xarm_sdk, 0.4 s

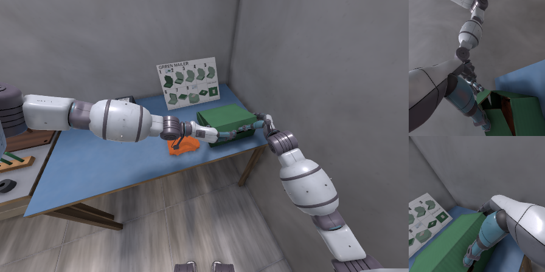R 728 -247 926, 60 59 -54, 72 -70 3, 119, tips 21 -15 151, 30 128 154, 6 131 155. L 641 -78 947, 66 -60 -46, 57 80 -22, 119, tips 21 15 151, 30 -129 154, 6 -130 154. Base. Head 0 50. Camera 183 0 1457, 64 0 -77, 0 -100 0
right.set_servo_cartesian([728.5, -246.5, 926.2, 177.1, -57.1, 48.3])
right.set_gripper_position(850)
right.move_thumb(20.9, -14.6, 151.3)
right.move_index(30.0, 127.7, 153.9)
right.move_middle(5.9, 130.8, 154.8)
left.set_servo_cartesian([641.2, -77.8, 946.8, -154.5, 59.5, 166.9])
left.set_gripper_position(850)
left.move_thumb(20.8, 15.4, 151.3)
left.move_index(29.8, -128.6, 153.9)
left.move_middle(5.8, -130.1, 154.4)
base.move(0.0, 0.0, 0.0)
head.move(0.1, 50.1)

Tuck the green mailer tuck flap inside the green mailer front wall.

right.set_servo_cartesian([729.0, -238.5, 921.8, 175.0, -56.5, 47.8])
right.set_gripper_position(772)
right.move_thumb(22.6, -13.1, 151.6)
right.move_index(29.9, 110.9, 157.7)
right.move_middle(5.5, 130.8, 154.7)
left.set_servo_cartesian([640.9, -83.4, 945.5, -153.7, 59.8, 166.2])
left.set_gripper_position(781)
left.move_thumb(18.8, -0.5, 155.2)
left.move_index(29.7, -129.4, 153.9)
left.move_middle(5.9, -129.8, 154.4)
